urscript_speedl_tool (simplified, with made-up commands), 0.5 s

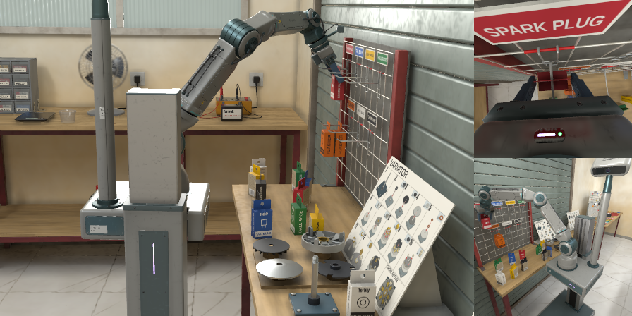R 355 249 2164, 51 86 3, 6 0 -100, 70. Base. Camera 674, 0 24 97, 100 -1 0

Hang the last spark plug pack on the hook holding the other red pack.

speedl(in_tool([-0.018, 0.000, -0.014, 0.00, 0.00, 0.00]), a=5)
rq_move(55)
set_base([0.000, 0.000, 0.000])
